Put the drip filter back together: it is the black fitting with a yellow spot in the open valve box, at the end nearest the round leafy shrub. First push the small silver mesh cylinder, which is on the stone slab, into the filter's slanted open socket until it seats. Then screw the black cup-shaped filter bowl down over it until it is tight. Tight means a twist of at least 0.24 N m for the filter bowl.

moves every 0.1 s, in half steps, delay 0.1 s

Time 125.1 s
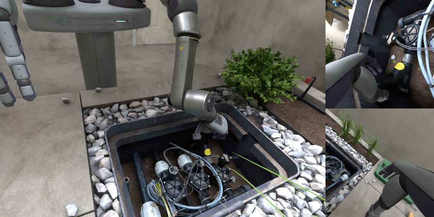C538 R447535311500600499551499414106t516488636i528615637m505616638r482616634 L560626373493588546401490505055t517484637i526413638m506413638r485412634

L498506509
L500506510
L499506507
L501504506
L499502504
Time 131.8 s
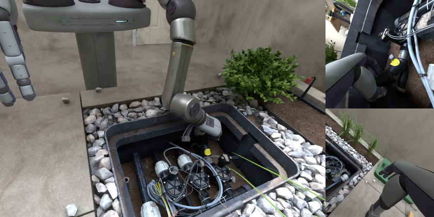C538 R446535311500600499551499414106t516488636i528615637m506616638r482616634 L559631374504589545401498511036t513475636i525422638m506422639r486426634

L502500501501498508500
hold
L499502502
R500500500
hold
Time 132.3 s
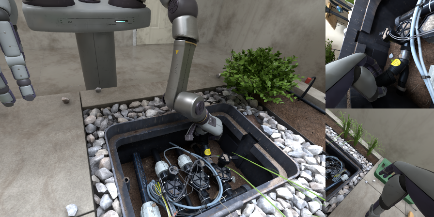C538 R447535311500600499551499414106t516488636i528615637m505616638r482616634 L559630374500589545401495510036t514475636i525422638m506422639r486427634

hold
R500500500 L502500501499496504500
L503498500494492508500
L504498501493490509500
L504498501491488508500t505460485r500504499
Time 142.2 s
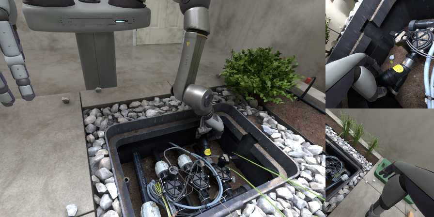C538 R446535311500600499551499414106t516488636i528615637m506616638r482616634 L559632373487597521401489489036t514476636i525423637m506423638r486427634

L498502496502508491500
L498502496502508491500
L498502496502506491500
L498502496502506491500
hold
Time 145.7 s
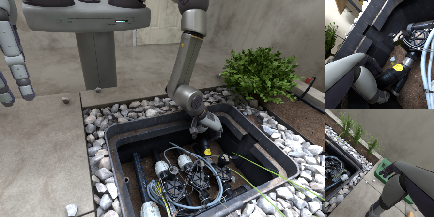C538 R446535311500600499551499414106t516488636i528615637m505616638r482616634 L558632374498598522400499494061t516487637i526411638m505410638r485410633

L507510491496480525500
L507510488494480523500
L506510489495480522500
L500510490495484519500
L481510492497492510500
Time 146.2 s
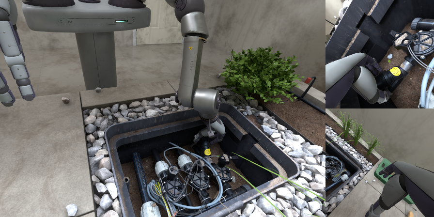C538 R446535311500600499551499414106t516488636i528615637m505616638r482616634 L559635370472595514406476475061t516487637i526411638m506410638r485410633

L475502493
L488490493
L502482491
L504476488i500504500m500502499
L500474487i500505500
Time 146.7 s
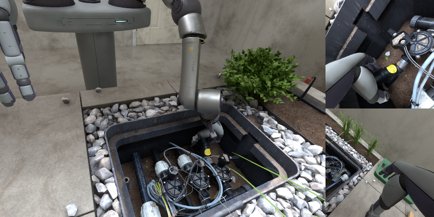C538 R446535311500600499551499414106t516488636i528615637m505616638r482616634 L557634369469594513407473473064t516487637i526407638m506407639r484408634

R500500500 L493474487i499506500m500505499r500503500
L484478487m500506499r500505500
L478484490i500505499m500508499
L478488490i500504499m500509499r501507500
L483486492i500501500m500509499r501508500
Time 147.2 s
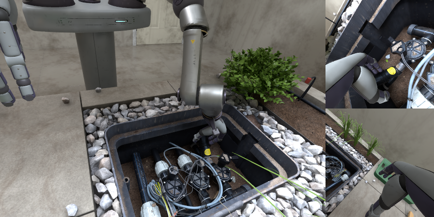C538 R446535311500600499551499414106t516488636i528615637m505616638r482616634 L555627365470595513407474474061t516487637i526413638m505406638r484406634

L500492497500498503500i500498500m500510499r501508500
L527508508m500508499
R500500500 L539524518i500498500
L528542525m500497500r500498500
L510548526m500495501r500496500
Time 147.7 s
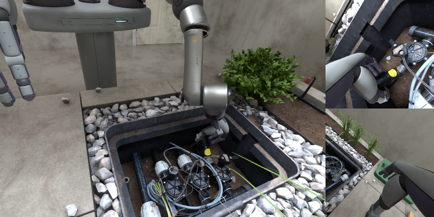C538 R446535311500600499551499414106t516488636i528615637m505616638r482616634 L559628366469594513407473473057t517487637i526411638m506416637r485414634

L489544520m500495501
L477530510
L477508500
L486492492
L499482492
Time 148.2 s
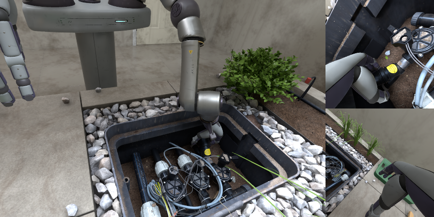C538 R446535311500600499551499414106t516488636i528615637m505616638r482616634 L556636370469594513407474473060t517487637i526410638m505411638r485410634

L506476489
L504472485
R500500500 L498474486i500504500
L491476485i500505500m500505499
L484478487m500506499r500505500
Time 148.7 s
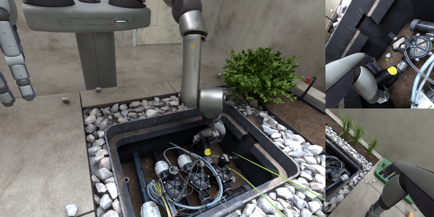C538 R446535311500600499551499414106t516488636i528615637m505616638r482616634 L557631367469594513407474473064t517487637i526408638m505406638r484406634

L478484490i500505500m500507499
L478488490m500508499r501507500
L483486492m500509499
L498490496i500499500m500510499r501508500
L524508509i500498500m500509499r501507499
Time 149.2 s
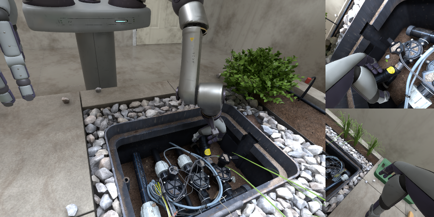C538 R446535311500600499551499414106t516488636i528615637m506616638r482616634 L554626364470595513407475474061t516487637i526413638m506407638r484407634

L539526518m500501500
R500500500 L530542524m500496500r500499500
L510548523i500499500m500495501r500496501
L488542518
L477528510
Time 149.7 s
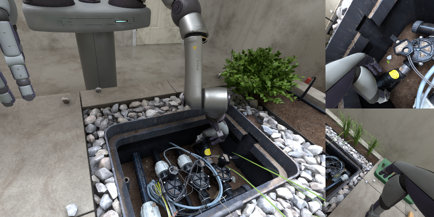C538 R446535311500600499551499414106t516488636i528615637m505616638r482616634 L560634369469594513407473473059t517487637i526411638m505411638r485412634

L477508500r500499500
L487494494
L499482492
L504476488
L503474487i500504500
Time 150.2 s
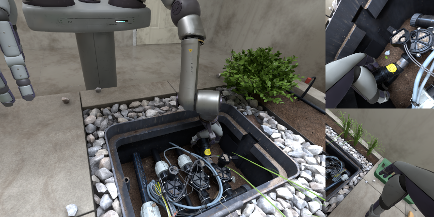C538 R446535311500600499551499414106t516488636i528615637m506616638r482616634 L556635369469594513407473473063t517487637i526407638m506408638r485409634

L497474488m500503499
L493476487i499506500r500503499
L484478487m500506499r500505499
L478484490i499505500m500507499r501506499
L476488491i500504500m500508499r501507499
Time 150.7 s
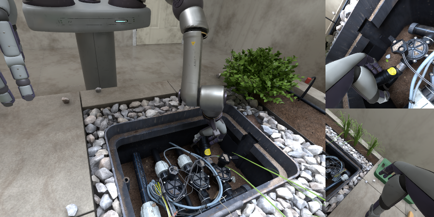C538 R446535311500600499551499414106t516488636i528615637m506616638r482616634 L556628366470595513407474474062t516487637i526411638m506406638r484406634

L485488493i500501500m500509499r501507500
L492488494i500498500r501508500
L495494496m500508499
Li500498500
Lm500497501r500498500
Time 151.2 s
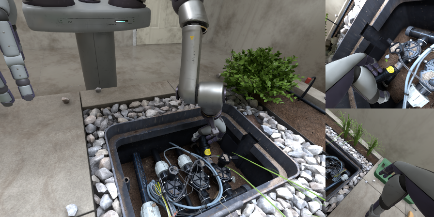C538 R446535311500600499551499414106t516488636i528615637m505616638r482616634 L554625364470594513407474474058t516487637i526412638m506414637r485414633

Lm500495501r500496500
hold
L502500501
L519508508
L539518516
